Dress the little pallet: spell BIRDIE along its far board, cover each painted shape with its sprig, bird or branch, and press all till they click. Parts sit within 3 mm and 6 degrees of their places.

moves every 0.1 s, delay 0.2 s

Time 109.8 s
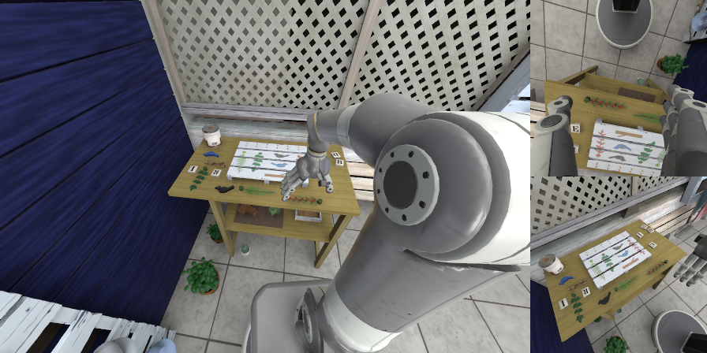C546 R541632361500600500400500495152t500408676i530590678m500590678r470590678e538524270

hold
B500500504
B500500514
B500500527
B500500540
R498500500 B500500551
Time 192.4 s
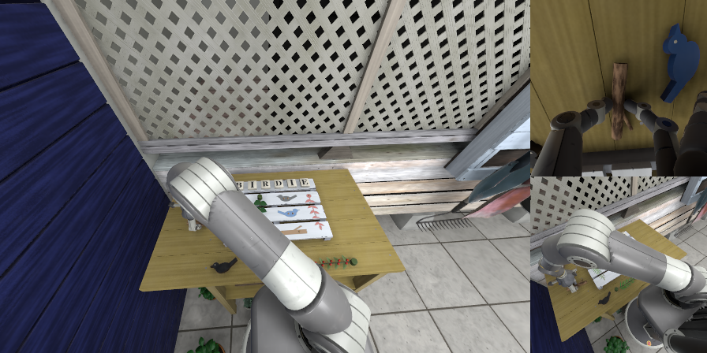C546 R419696363500600499510501599019t500477676i530623658m500519677r470624658e471565305

Ri500493506r500496503
R500497501i500495504r500494504
R500492501i500496503m500496499r500494504
R500486500r500495504
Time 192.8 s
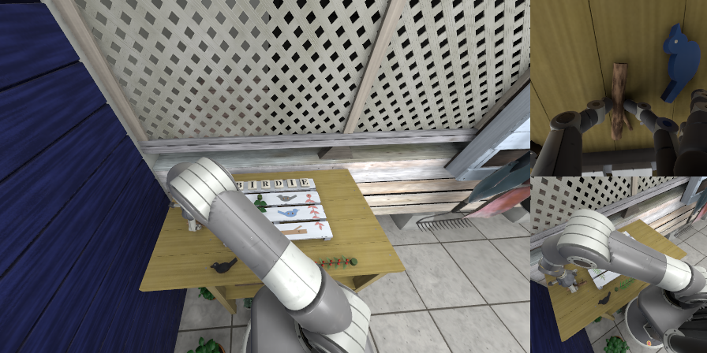C546 R419695363500600499510501599018t500478676i530617664m500519678r470618662e471565305

R501481499
R501480500i500498501
R500487500
hold
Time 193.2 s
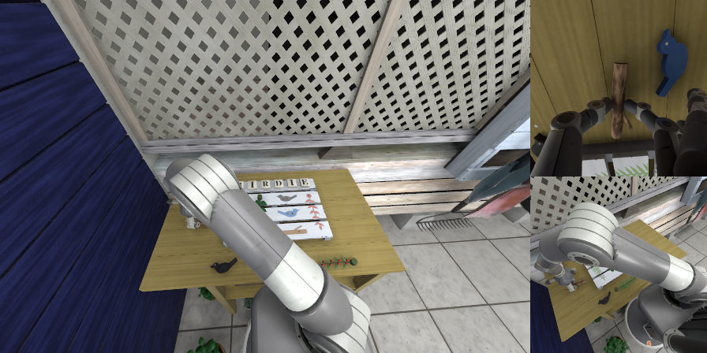C546 R419687363500600500510500599018t500478676i530614665m500519678r470613666e473561303

hold
hold
R510490499
R522479497500499500500e514480490
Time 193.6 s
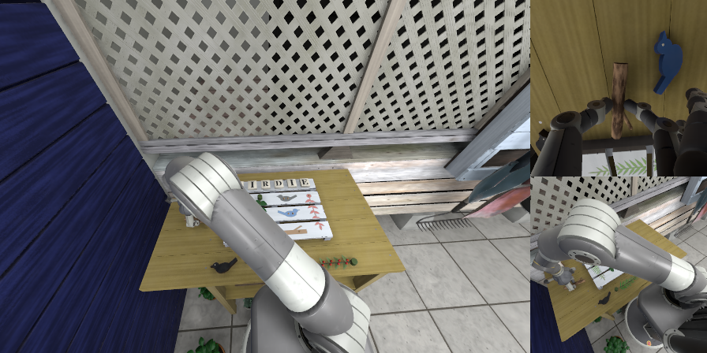C546 R420687362500600499510501599018t500478676i530613666m500519678r470613666e473561303

R540471494500498500500
R554471492500497500500
R562481491500497500500
R566493491499497499500
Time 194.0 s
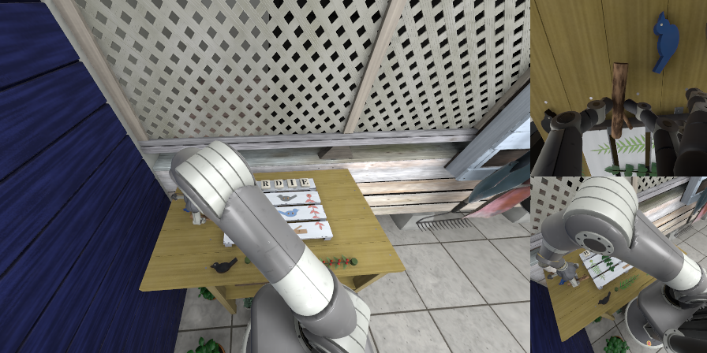C546 R435676361499600500508500600018t500478676i530613666m500519678r470613666e485548298

R565499490499497499500
R565500490499497499500
R566500490500497499500
R566500491500497499500
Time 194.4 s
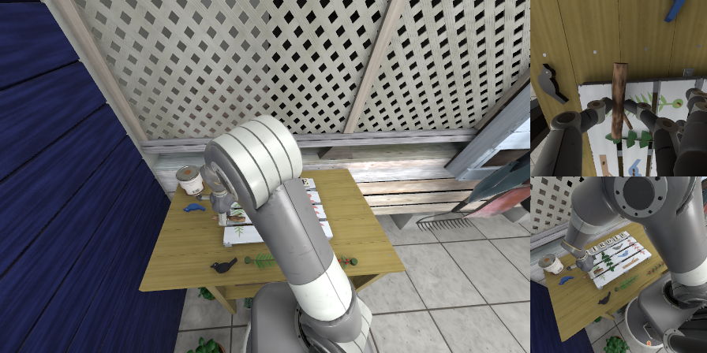C546 R465674356499600500503500600018t500478676i530613666m500519678r470613666e501537294

R565500491499497499500
R565500491499497499500
R565500491500497499500
R564500491500498499500
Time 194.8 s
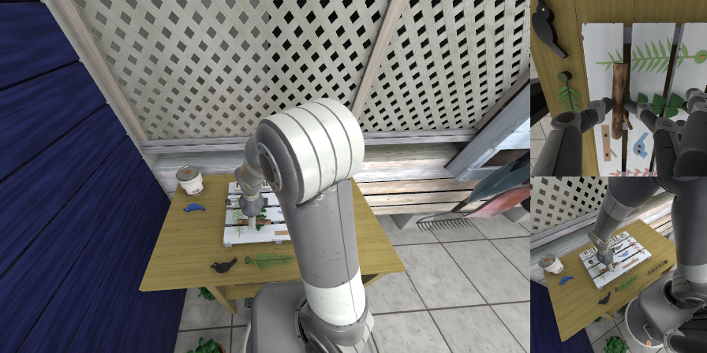C546 R494674352499600500498500600018t500478676i530613666m500519678r470613666e515531290

R563503491500498499500
R558507491499497499500
R543513494
R526517497500499499500
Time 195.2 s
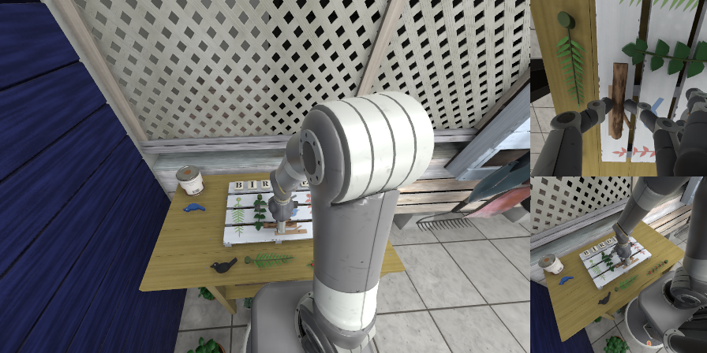C546 R521675348499600500494500600018t500478676i530613666m500519678r470613666e526528288

R511516499
R503512499
R501510499
R500509500e493504509
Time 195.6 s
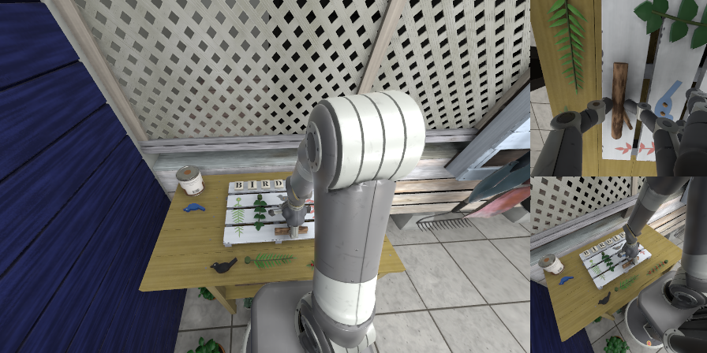C546 R529683346500600500493500600018t500478676i530613666m500519678r470613666e526530293

R500505501
R500502500
hold
R500500500
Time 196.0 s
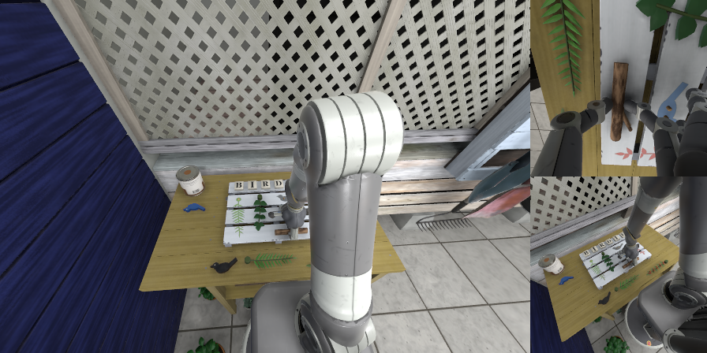C546 R529685347500600500493500600018t500478676i530613666m500519678r470613666e524531296

Rm500497499
Rt500501500m500499500
R500501500t500499500m500501500
R500500500t500498500m500502500
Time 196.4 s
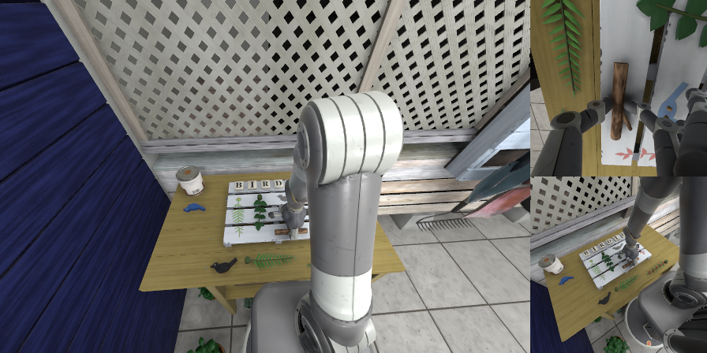C546 R529685347500600500493500600018t500478676i530613666m500519678r470613666e524531296

Rt500496500m500504500
R500498500t500496500m500504500
R500497500i500501499r500501499
R500491500i500506496r500506495
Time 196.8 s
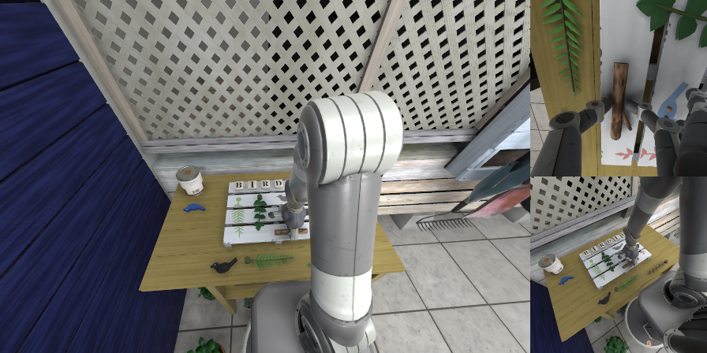C546 R529685347500600500493500600024t500475676i530613666m500522678r470613666e524531296

R501486501i500509494r500509493
R501487506i500509493r500509493
R501492512r500506495
R501498516i500503497r500503497
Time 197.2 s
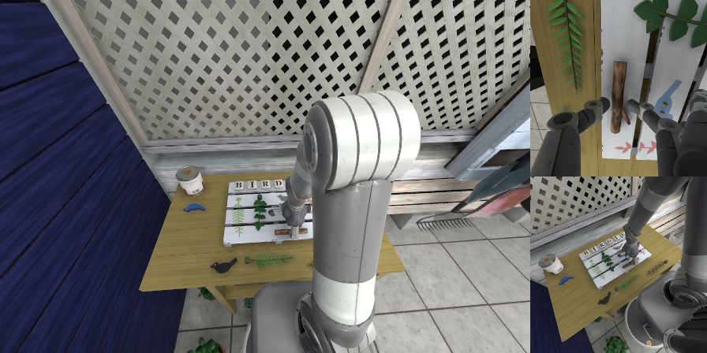C545 R529680348500600500493500600028t500473676i530622660m500524678r470621660e526529292

R501504514i500505496r500502498
R501508508
R501511502
R500512500i500501499
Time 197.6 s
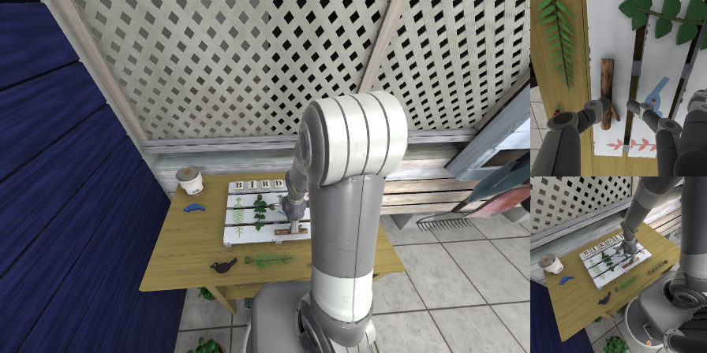C546 R529681353500600499493501600028t500473676i530624658m500524678r470624657e524531296

R500517501
R500517502t500499501
Rt500499502
hold
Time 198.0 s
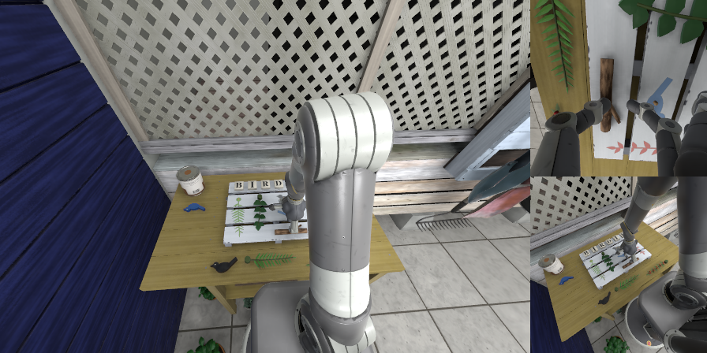C545 R529682354500600497493503600026t500474674i530625657m500524678r470624657e524532300

Rt500498504
R500513502
R500503501
R502494499t500493504m500505500
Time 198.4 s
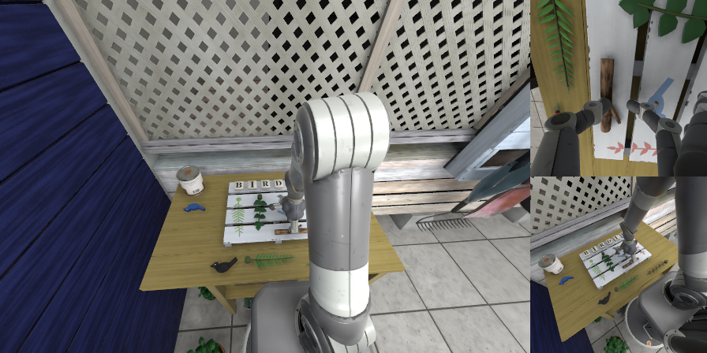C545 R529682354500600496493504600026t500474674i530625657m500524678r470624657e524532300

R508492495t500492503
R517492489t500495500
R531496482t500499499
R544499477500501500500t500501498
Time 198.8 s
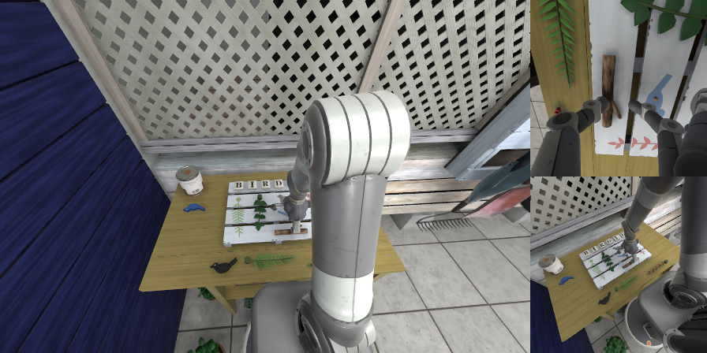C545 R533679351500600499493501600037t500468678i530625657m500528678r470624657e527530294

R551500474
R554500472500501500500
R554500472
R555500473500502499500
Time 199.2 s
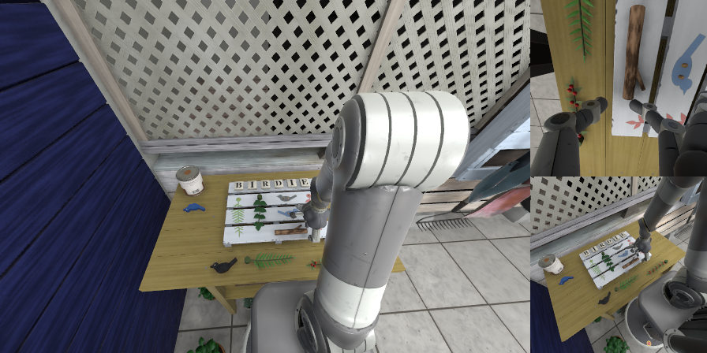C546 R555679339499600500494500600037t500469676i530625657m500529678r470624657e536527288

R555500473
R554501471499501499500
R552504470499501499500
R547508472
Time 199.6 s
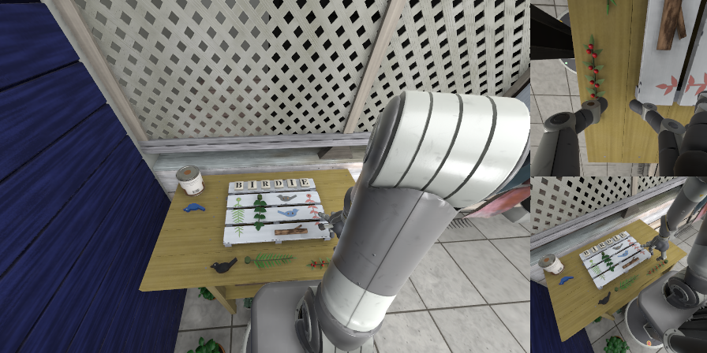C546 R582679325499600500496500600037t500469676i530625657m500529678r470624657e544527286

R534514479499501499500
R521518487
R509513494500501499500
hold
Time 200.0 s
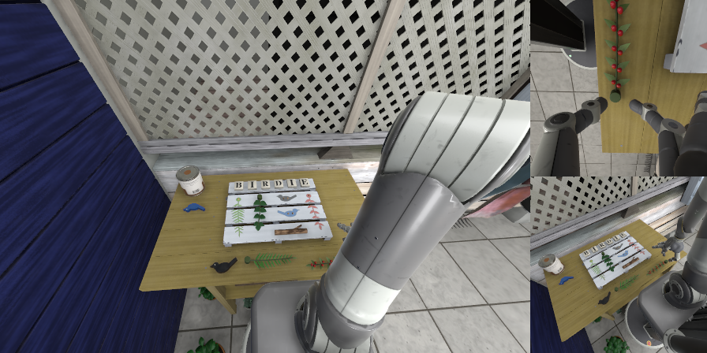C546 R594684317499600500497500600037t500469676i530625657m500529678r470624657e552530292

R500500499
hold
R500501501
R500508500
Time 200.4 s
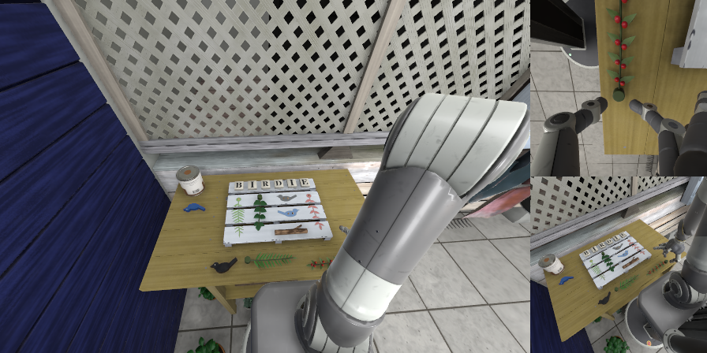C546 R595685316500600500498500600037t500469676i530625657m500529678r470624657e553530293

R500515499500501500500
R500519500
R500519501t500505500m500495500
R500514500t500509500m500492500e509508513
